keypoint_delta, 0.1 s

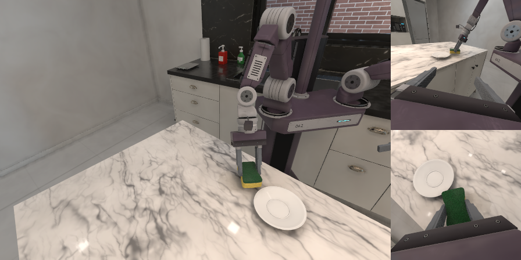R 157 501 470, 1 89 -45, -100 0 -4, 52. L 621 453 454, -97 25 6, 10 16 98, 110. Camera 548, -4 55 83, 100 7 0

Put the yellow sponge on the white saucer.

R515478474497501502506502502 L500500501500500499500499499
